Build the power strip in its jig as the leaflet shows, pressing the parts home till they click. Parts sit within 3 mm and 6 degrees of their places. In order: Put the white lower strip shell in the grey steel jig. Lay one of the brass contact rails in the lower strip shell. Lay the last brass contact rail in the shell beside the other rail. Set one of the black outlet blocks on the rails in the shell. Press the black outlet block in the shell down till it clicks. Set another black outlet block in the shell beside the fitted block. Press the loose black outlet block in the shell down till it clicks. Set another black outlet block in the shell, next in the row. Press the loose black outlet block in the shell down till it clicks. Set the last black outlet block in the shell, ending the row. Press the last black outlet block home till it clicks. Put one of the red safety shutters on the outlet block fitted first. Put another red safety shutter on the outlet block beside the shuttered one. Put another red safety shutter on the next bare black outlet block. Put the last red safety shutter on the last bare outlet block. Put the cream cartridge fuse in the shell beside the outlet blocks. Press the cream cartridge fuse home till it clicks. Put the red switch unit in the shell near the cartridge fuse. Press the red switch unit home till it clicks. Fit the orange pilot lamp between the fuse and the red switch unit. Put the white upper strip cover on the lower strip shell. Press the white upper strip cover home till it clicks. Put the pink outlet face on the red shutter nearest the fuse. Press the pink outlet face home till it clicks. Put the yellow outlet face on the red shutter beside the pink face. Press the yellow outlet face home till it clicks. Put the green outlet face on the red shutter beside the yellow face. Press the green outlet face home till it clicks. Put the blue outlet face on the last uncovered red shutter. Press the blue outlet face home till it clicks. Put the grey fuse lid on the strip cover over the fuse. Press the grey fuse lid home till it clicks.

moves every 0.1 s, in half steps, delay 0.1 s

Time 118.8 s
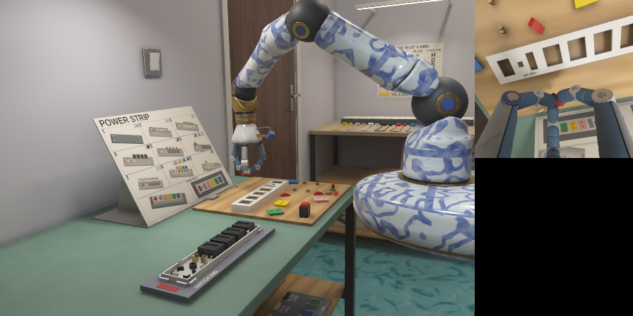C511 R506572552501600497405500470008t500494631i514506632m486506632e543472495

R482500393496524498500e506484432
R482500395496524498500e510486436
R482498393494526498500e512488437
R482500393494526498500e514490437
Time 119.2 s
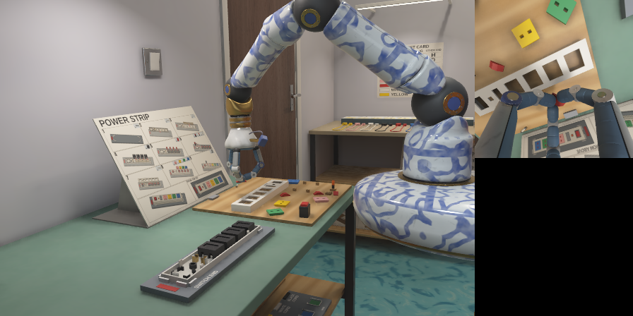C511 R502572529501600495401501488008t500494631i514506632m486506632e545468480

R482500393496524500500e516492439
R482500395496524500500e518492441
R484498395496526500500e517494443
R482500393496526500500e519496443
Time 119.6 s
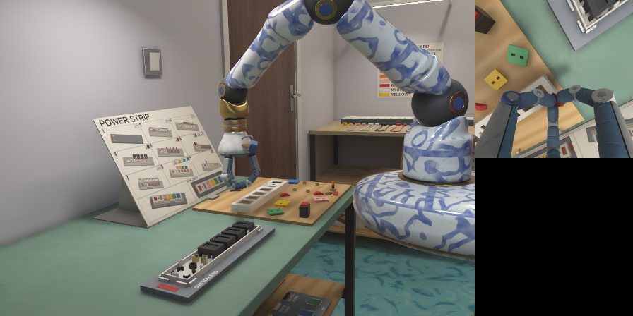C511 R499572506501600492400501507008t500494631i514506632m486506632e548466466

R483500391496524500500e521500445
R482500393496524500500e521502447
R482500393496526500500e521502447
R484500395496526502500e521504449
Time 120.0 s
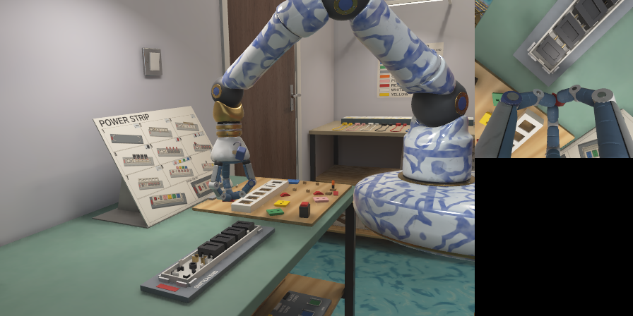C511 R495572483499599490403502525008t500494631i514506632m486506632e552466454

R482500395496524502500e523508451
R482500395496524502500e523510453
R482500395496522502500e521512455
R484500399496516500500e519514457
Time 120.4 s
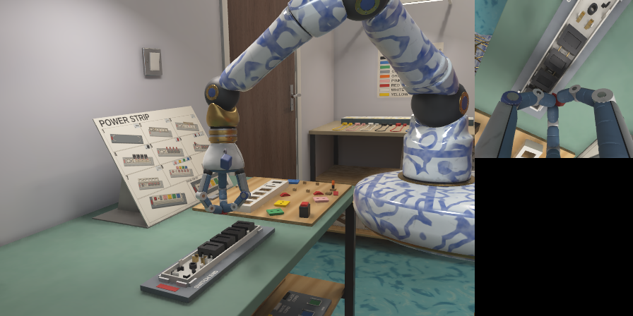C511 R491572460496599488410502543008t500494631i514506632m486506632e557467443

R487502413498510500500
R488508427
R493512447
R494516464498500502500
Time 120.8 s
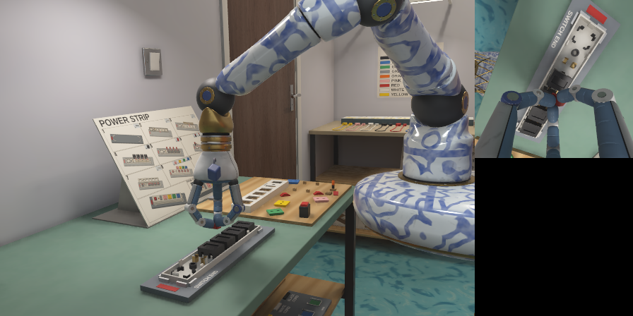C511 R488573442496599487413503548008t500494631i514506632m486506632e560471435

R497518480
R499518490
R498510498
R500504500
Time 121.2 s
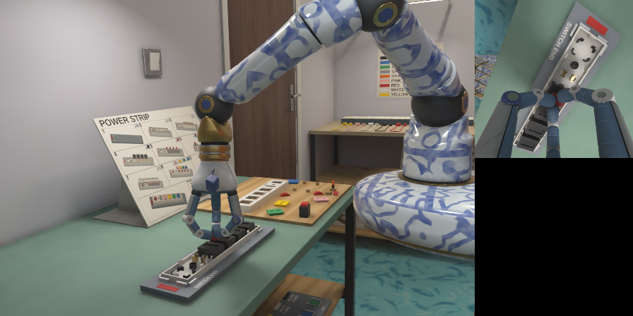C511 R488577438495599487413502548008t500494631i514506632m486506632e559473433

hold
hold
hold
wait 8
R498502502496498494500
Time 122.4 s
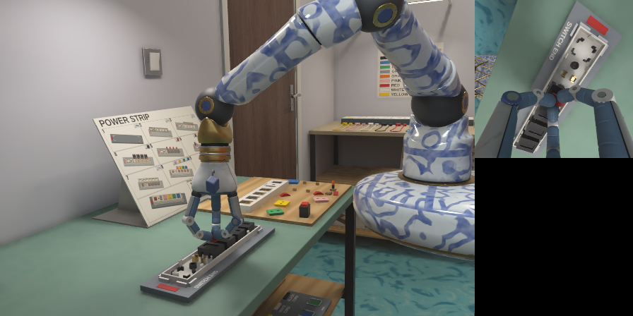C511 R488577438495599486413502548008t500494631i514506632m486506632e559473433

R498506502493498490500
R498510502
R500510502
R500508500
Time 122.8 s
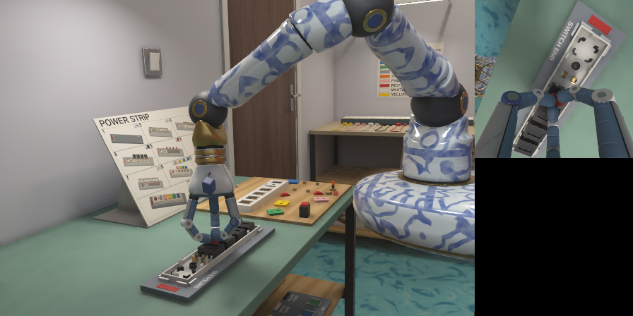C511 R487579438500599483412508548008t500494631i514506632m486506632e556475435

R500506502
R500504504
R500502506
hold
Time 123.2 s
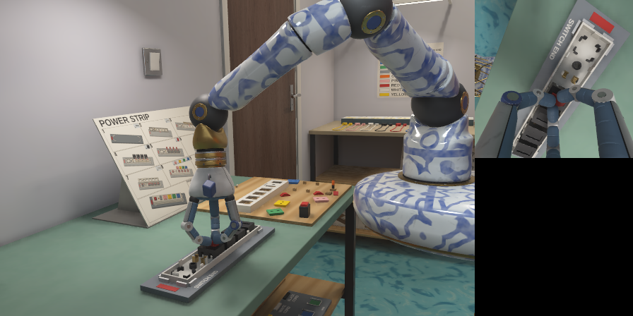C511 R487580439500599483412508547008t500494631i514506632m486506632e555476435

R500502500
hold
hold
hold
